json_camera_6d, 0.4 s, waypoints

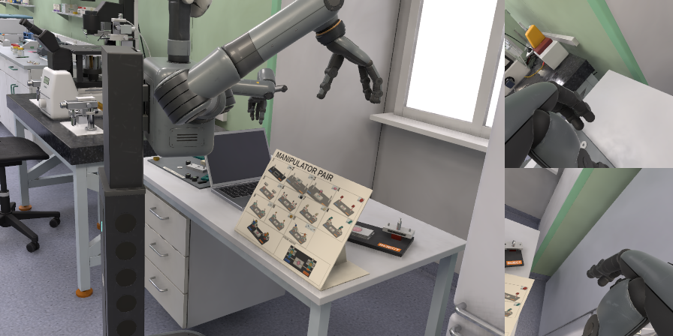R 215 -167 1157, -7 95 31, 98 2 18, 96, tips 17 -13 122, 29 106 123, 6 107 125, -18 107 121. L 25 -220 2261, -7 95 30, 33 31 -89, 56, tips 17 -11 124, 27 -83 125, 6 -84 125, -13 -40 66. Base. Camera 715, 7 -95 -31
{"right": {"position": [0.215, -0.167, 1.157], "rotation": [-0.168, -0.320, 0.932, 0.983, 0.016, 0.183], "gripper": 0.096, "thumb": [0.017, -0.013, 0.122], "index": [0.029, 0.106, 0.123], "middle": [0.006, 0.107, 0.125], "ring": [-0.018, 0.107, 0.121]}, "left": {"position": [0.025, -0.220, 2.261], "rotation": [0.942, -0.033, 0.335, 0.328, 0.311, -0.892], "gripper": 0.056, "thumb": [0.017, -0.011, 0.124], "index": [0.027, -0.083, 0.125], "middle": [0.006, -0.084, 0.125], "ring": [-0.013, -0.040, 0.066]}, "base": [0.000, 0.000, 0.000]}

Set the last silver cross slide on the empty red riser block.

{"right": {"position": [0.215, -0.167, 1.156], "rotation": [-0.168, -0.320, 0.932, 0.983, 0.015, 0.182], "gripper": 0.096, "thumb": [0.017, -0.013, 0.122], "index": [0.029, 0.106, 0.124], "middle": [0.006, 0.107, 0.125], "ring": [-0.018, 0.107, 0.121]}, "left": {"position": [0.027, -0.220, 2.260], "rotation": [0.942, -0.033, 0.335, 0.328, 0.312, -0.891], "gripper": 0.057, "thumb": [0.017, -0.010, 0.124], "index": [0.027, -0.083, 0.125], "middle": [0.006, -0.084, 0.125], "ring": [-0.013, -0.041, 0.066]}, "base": [0.000, 0.000, 0.108]}
